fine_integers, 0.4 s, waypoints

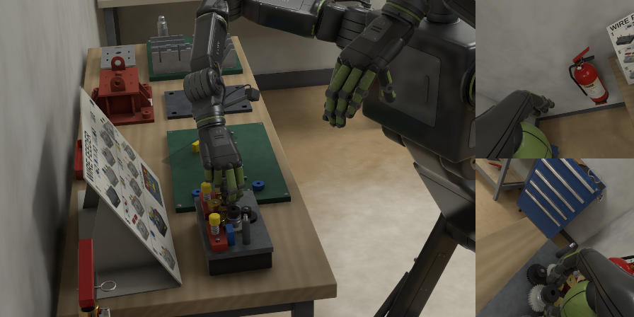R 442 -141 967, 2 0 -100, 22 98 1, 27, tips 10 26 124, 24 66 125, 7 70 126, -10 43 56, -22 42 51. L 403 211 1278, 0 0 -100, -100 0 0, 96, tips 15 12 123, 21 -106 124, 4 -106 125, -13 -107 122, -28 -104 102. Base. Camera 1109 1028 1766, -45 -76 -47, -85 53 -4
44195,-14054,96730,3384,31033,96,2718,993,2589,12358,2432,6606,12476,700,7008,12565,-1040,4291,5600,-2185,4157,5084,40305,21053,127840,22218,-22178,-24,9600,1504,1199,12309,2109,-10564,12424,398,-10618,12530,-1254,-10690,12154,-2814,-10437,10222,0,0,0

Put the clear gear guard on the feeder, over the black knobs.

43685,-15307,100430,1440,31199,90,2882,1433,2469,12460,2333,6886,12577,600,6908,12565,-1027,4092,6396,-2183,3939,5547,40282,21092,127845,22214,-22174,-12,9600,1504,1199,12309,2109,-10564,12424,398,-10618,12530,-1254,-10690,12154,-2814,-10437,10222,-2,0,-1
